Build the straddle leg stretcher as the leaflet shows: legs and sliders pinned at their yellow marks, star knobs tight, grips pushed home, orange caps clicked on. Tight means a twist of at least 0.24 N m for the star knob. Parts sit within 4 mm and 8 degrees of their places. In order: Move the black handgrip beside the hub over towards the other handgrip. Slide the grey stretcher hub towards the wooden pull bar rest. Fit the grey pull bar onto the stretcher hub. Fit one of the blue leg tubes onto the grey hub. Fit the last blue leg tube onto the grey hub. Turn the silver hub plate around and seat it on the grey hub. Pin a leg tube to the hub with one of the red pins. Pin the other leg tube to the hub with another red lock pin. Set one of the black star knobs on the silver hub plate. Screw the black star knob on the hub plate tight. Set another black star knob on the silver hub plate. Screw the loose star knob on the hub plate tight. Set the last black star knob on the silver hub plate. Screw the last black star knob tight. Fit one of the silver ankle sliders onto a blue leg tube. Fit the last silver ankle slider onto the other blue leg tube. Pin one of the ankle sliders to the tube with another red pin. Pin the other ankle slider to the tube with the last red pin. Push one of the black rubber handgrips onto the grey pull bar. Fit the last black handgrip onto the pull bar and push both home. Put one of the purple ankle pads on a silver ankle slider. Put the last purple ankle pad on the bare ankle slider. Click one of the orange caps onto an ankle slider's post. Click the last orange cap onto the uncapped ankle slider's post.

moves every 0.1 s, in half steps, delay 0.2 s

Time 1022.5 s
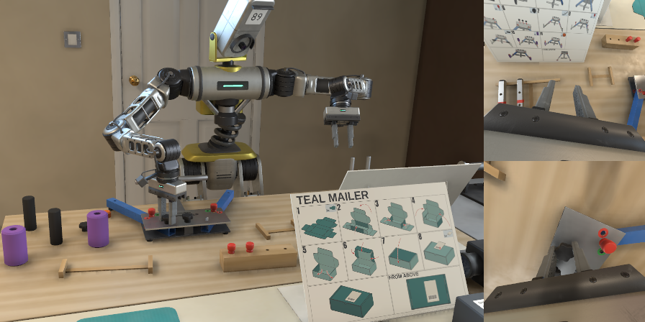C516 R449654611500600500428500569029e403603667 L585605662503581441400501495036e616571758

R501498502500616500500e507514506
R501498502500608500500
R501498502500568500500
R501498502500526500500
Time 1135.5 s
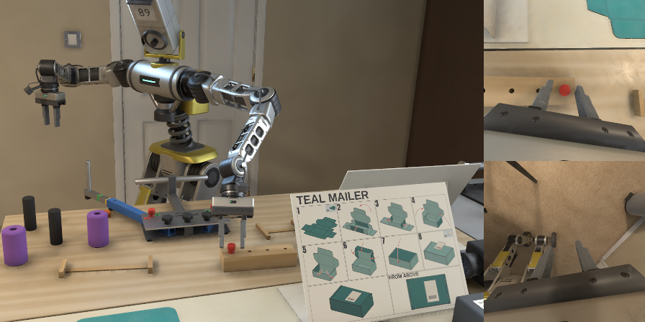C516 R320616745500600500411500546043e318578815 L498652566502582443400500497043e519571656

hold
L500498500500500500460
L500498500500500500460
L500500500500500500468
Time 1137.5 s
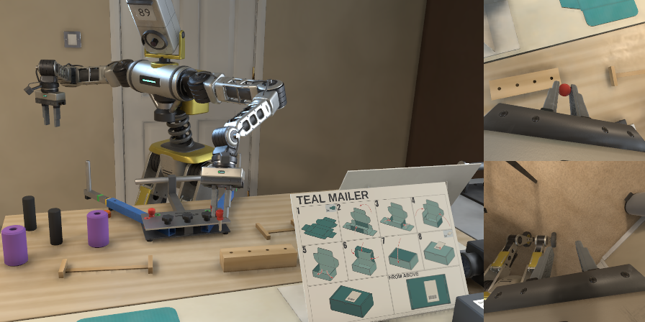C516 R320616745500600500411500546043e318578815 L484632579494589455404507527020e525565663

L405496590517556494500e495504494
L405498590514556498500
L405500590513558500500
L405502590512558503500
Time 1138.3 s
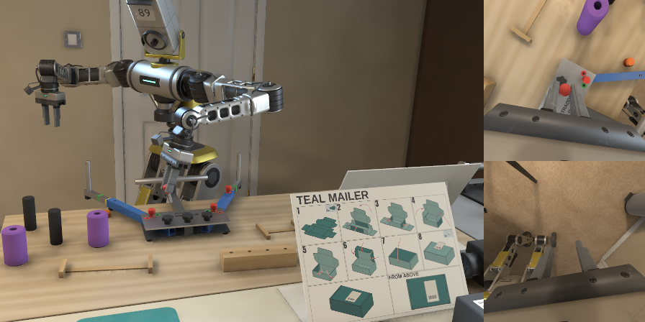C516 R320616745500600500411500546043e318578815 L443630616472595489458498591020e520568657

L406508589505556515500
L408510588502554519500e456520467
L407510586501554522500e449518466
L409512585499552522500e446524468
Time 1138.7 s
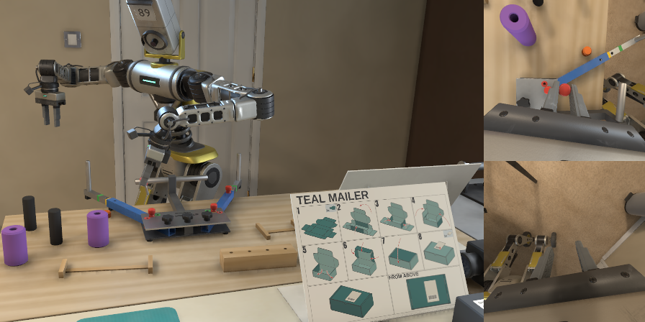C516 R320616745500600500411500546043e318578815 L422632635461592506499493600020e511573650

L413520584497550523500
L430532569499542522500
L450542549499530518500
L473536523500514509500
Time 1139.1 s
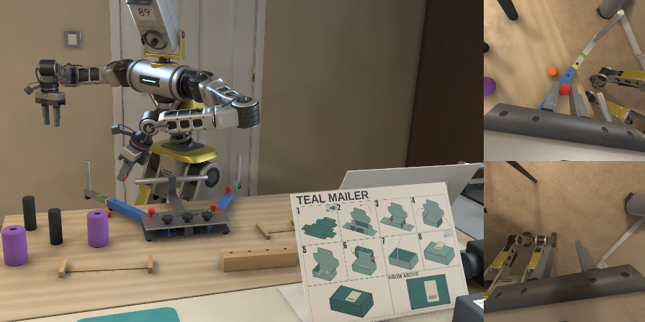C516 R320616745500600500411500546043e318578815 L403635653452585522538497593020e499580643

L492526506499504503500
L502514499
hold
hold
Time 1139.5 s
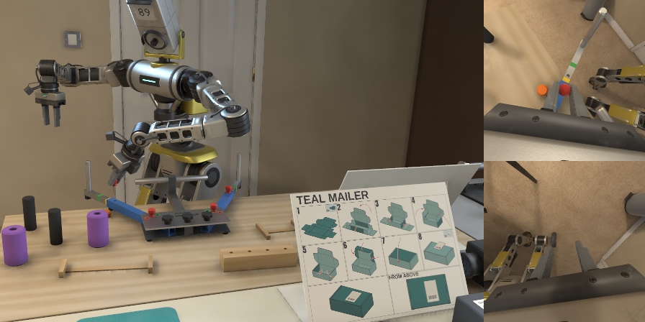C516 R320616745500600500411500546043e318578815 L398642658450582527547500588020e496583643

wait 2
L503504497498500501500
L506510493499498503500
L505512496
L499512498
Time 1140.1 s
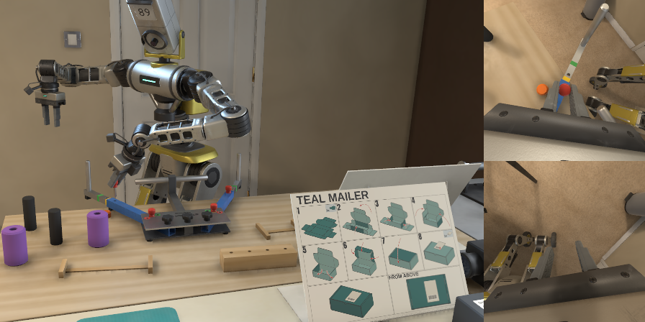C516 R320616745500600500411500546043e318578815 L399643657449582526547501588020e497583643

L495510502
L493510503
L496510502
L500510500
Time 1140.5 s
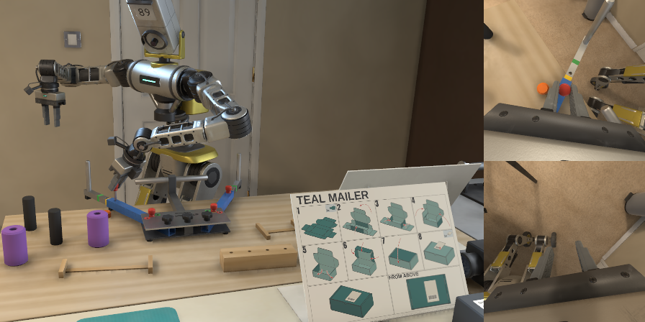C516 R320616745500600500411500546043e318578815 L398646657449582526546501589020e497584643

L500506500
hold
hold
hold
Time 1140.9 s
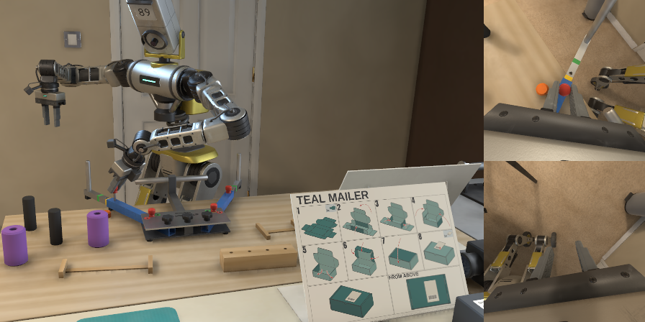C516 R320616745500600500411500546043e318578815 L398647657449582526546501589020e496585643

hold
L500510500
L500520500
L500526500
L500526500
L501526502
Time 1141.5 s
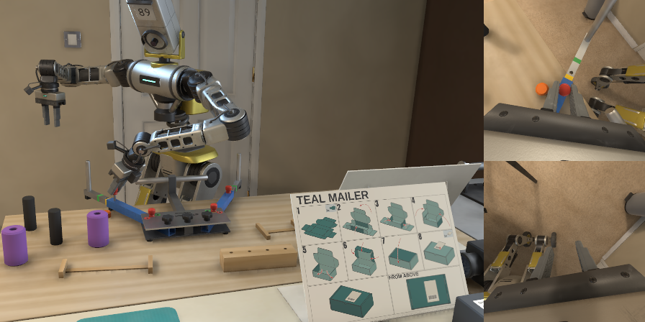C516 R320616745500600500411500546043e318578815 L398650657449582526546501589020e496586643

L500522500
L500514500
hold
hold
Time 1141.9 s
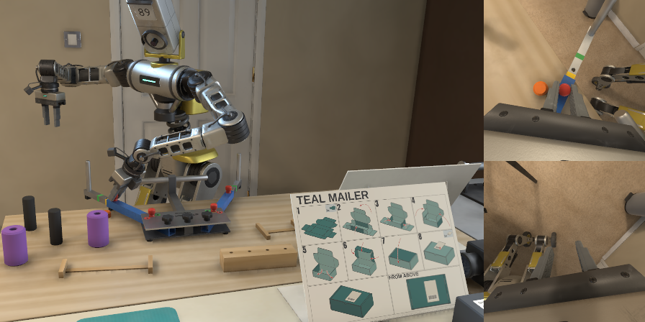C516 R320616745500600500411500546043e318578815 L398655657449582526546501589020e495588643

L500506500499500498500
hold
hold
L500506500500500500516
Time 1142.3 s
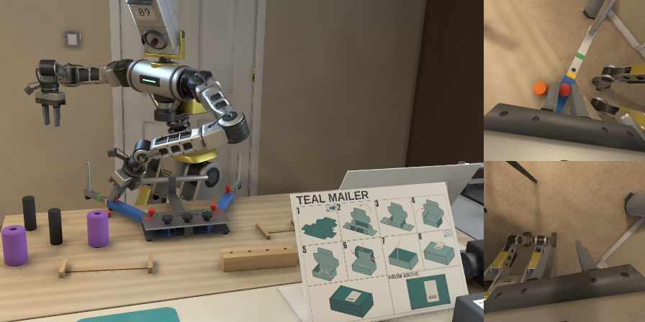C516 R320616746500600500411500546043e318578815 L398655657448582526546501589020e495588643

hold
hold
L500498500
L500496500
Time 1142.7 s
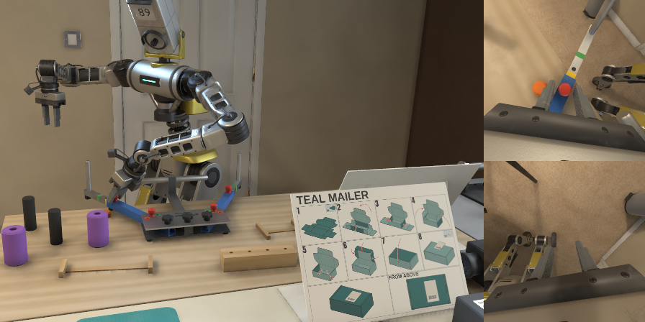C516 R320616745500600500411500546043e318578815 L398656657448582526546501589036e495588643

L499488498
L500476500
L500458500
L500446500
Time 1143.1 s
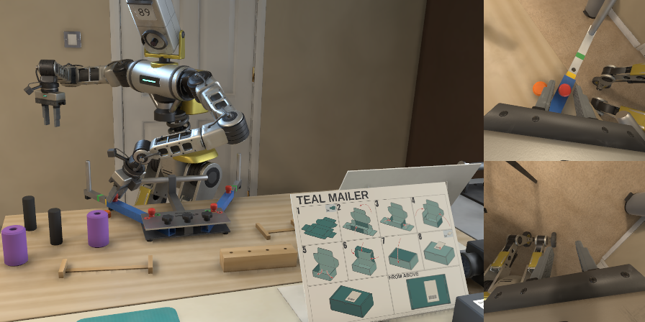C516 R320616745500600500411500546043e318578815 L398655657448582526546501589036e495588643

L500454500
L500470500
L500484500
hold
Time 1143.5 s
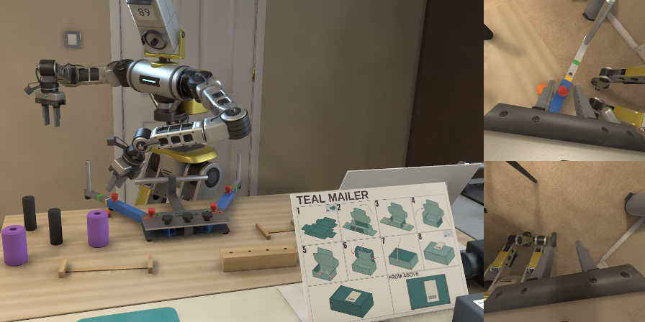C516 R320616745500600500411500546043e318578815 L398644657448582525546501589036e497584643

hold
hold
L487496491499494498500
L470490478498484496500
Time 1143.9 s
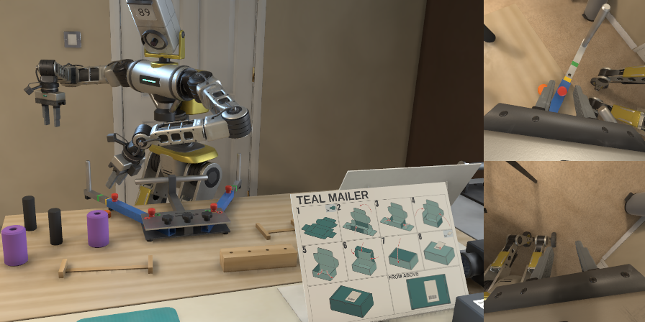C516 R320616745500600500411500546043e318578815 L398643657448582526546501589036e497584643

L444480460498472496500e455502483
L424474445498460495507e437500478
L411470435497452497500e420502479
L404468429496448500513e416504484
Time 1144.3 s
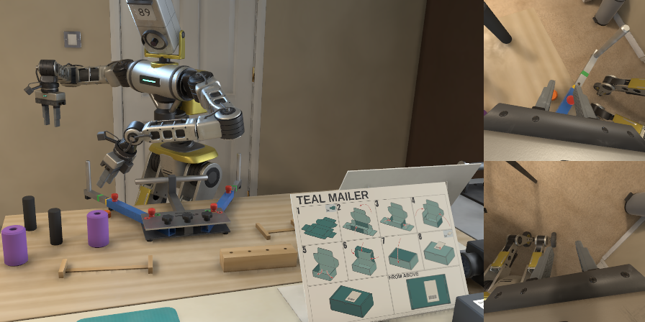C516 R320616745500600500411500546043e318578815 L387639649447584514528501596038e488584640

L403468428497448503500e414504489
L402468426496448506505e412502494
L402472426498448510500e408502500
L401478427497448512500
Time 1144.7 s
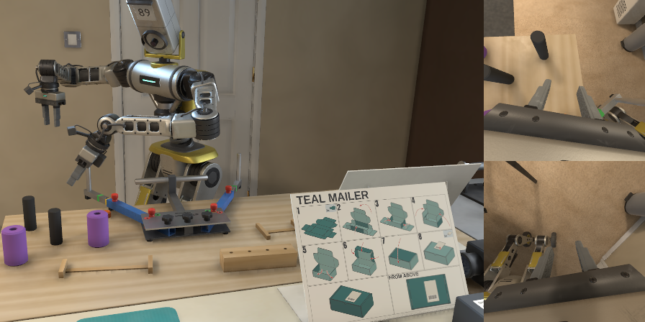C516 R320616745500600500411500546043e318578815 L367632633445583492490503599056e469585637

L404488429498450514500
L414500438499456516500
L442512456498468514500
L471522476498480510500
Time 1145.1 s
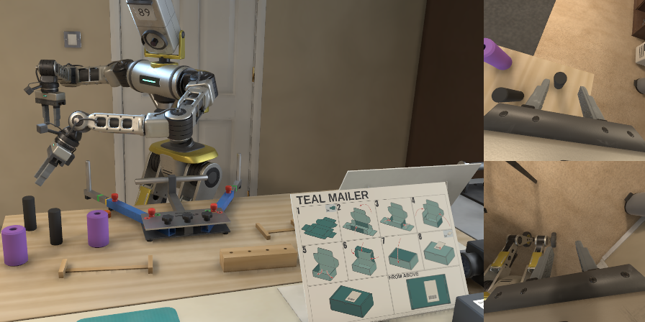C516 R320616745500600500411500546043e318578815 L348629620444578473458502591056e454586639

L489516490
hold
hold
hold
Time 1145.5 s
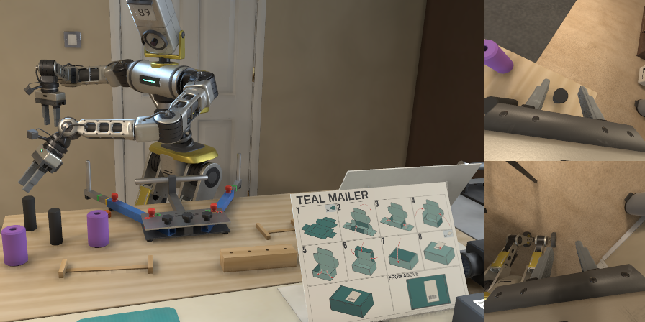C516 R320616745500600500411500546043e318578815 L342632615443575465447500585056e445589642

hold
L500508500500498500500
L500518500
L500534500
L502548499
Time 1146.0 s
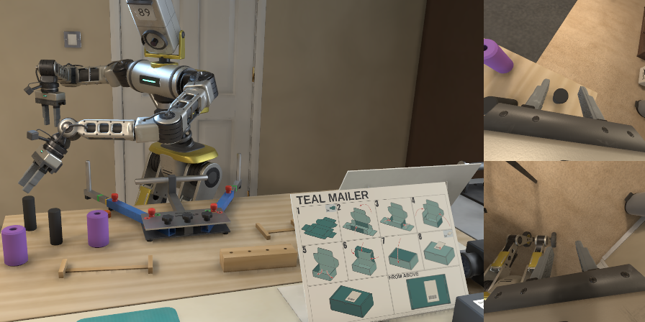C516 R320616745500600500411500546043e318578815 L342633615444575464447500585056e445589642

L502556499e497520508
L500560500e495520509
L500558500498500501500e496522511
L500554500
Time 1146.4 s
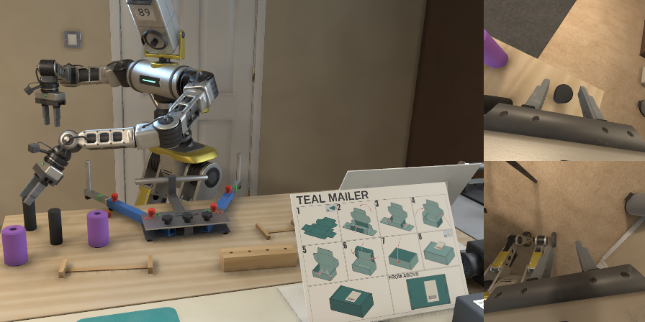C516 R320616745500600500411500546043e318578815 L343645615444575464446500584056e444594644

L500536500
L500522500
L500510500
hold
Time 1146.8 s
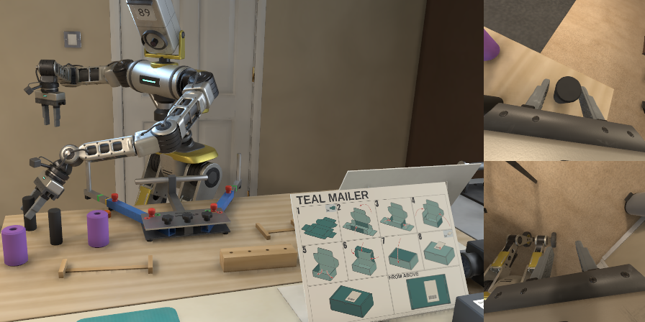C516 R320616745500600500411500546043e318578815 L343654615443574464447500585056e443598646

hold
L500500500500500500497
hold
L500500500500500500497
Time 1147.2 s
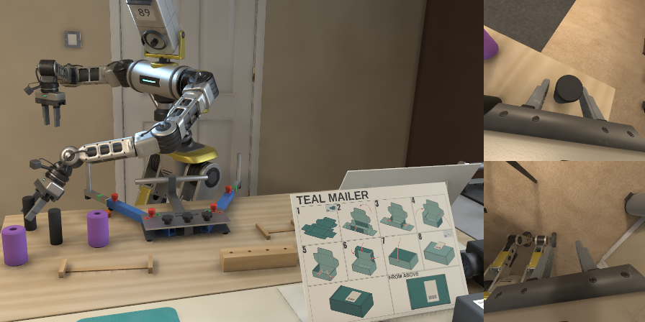C516 R320616745500600500411500546043e318578815 L343655615444574464447500585053e443598646

hold
L500500500500500500497
hold
L500500500500500500497
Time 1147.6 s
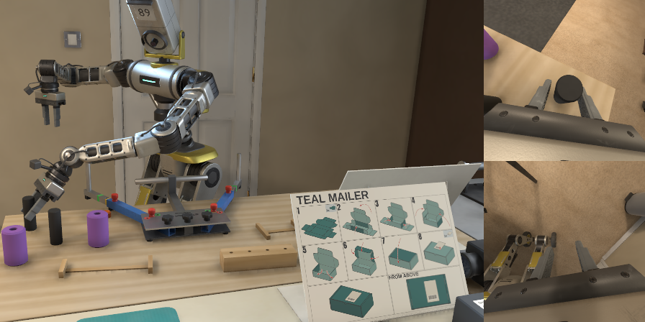C516 R320616745500600500411500546043e318578815 L343655615444574464447500585047e443598646

hold
L500500500500500500497
hold
L500500500500500500497
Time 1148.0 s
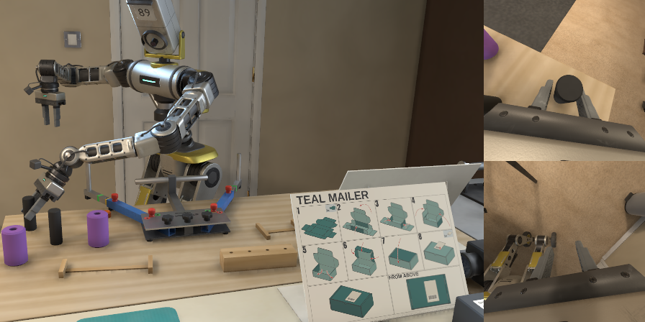C516 R320616745500600500411500546043e318578815 L343655615444574464447500585041e443598646

hold
L500500500500500500497
hold
L500500500500500500497
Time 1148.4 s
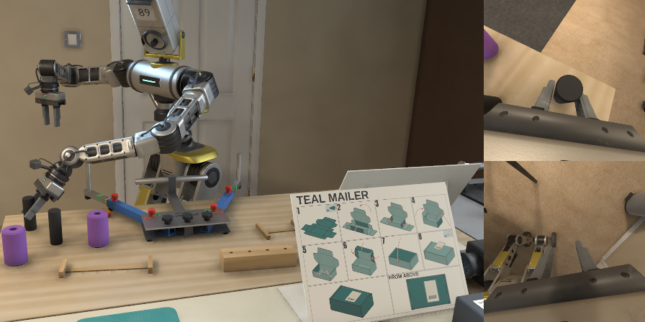C516 R320616745500600500411500546043e318578815 L343655615444574464447500585035e443598646

hold
L500500500500500500497
hold
L500500500500500500497
L500500500500500500497
L500500500500500500497
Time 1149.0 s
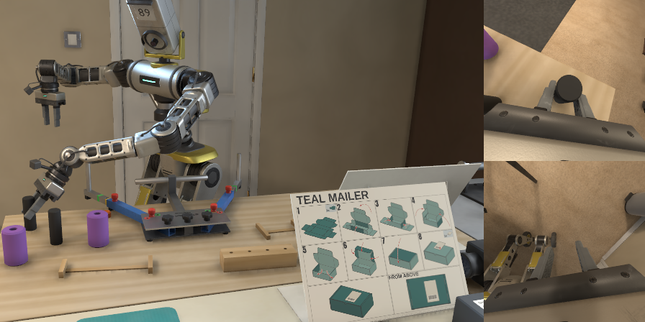C516 R320616745500600500411500546043e318578815 L343655615443574464447500585032e443598646

L500500500500500500497
hold
L500498500500500500497
L500490500
L500476500
L504452498
L513432500
L546420503500500500497
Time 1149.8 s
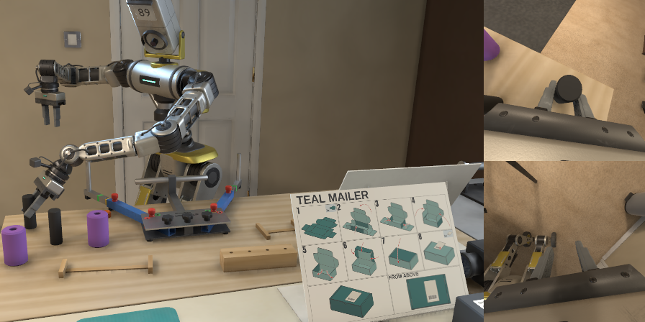C516 R320616745500600500411500546043e318578815 L343651615444574464447500585032e444596645

L578418508e583458464
L598418508e600458470
L603424510e603462479
L606428511
